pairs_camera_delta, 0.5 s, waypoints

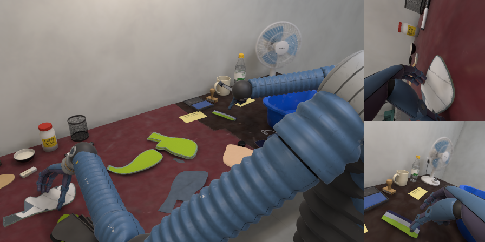R 253 -81 1617, -25 53 81, 64 -54 55, 24, tips 16 13 145, 15 68 143, 6 35 79, -9 32 70. L -454 269 1154, -39 91 13, 67 38 -64, 98, tips 15 15 142, 23 -98 142, 6 -98 142, -10 -99 138. Camera 1550, -2 -87 -49

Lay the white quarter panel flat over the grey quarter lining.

R: position x=+1 y=+0 z=+0 grip=-2 thumb thumb_x=-1 thumb_y=+1 thumb_z=+0 index index_x=+0 index_y=+0 index_z=+0 middle middle_x=+0 middle_y=-1 middle_z=+1 ring ring_x=+0 ring_y=+0 ring_z=+0 | L: position x=-1 y=+13 z=+5 rotation rx=-0.1 ry=+0.1 rz=+0.3 grip=+1 thumb thumb_x=+0 thumb_y=+0 thumb_z=-1 index index_x=+1 index_y=-1 index_z=+1 middle middle_x=+0 middle_y=+0 middle_z=+0 ring ring_x=+0 ring_y=+0 ring_z=+0
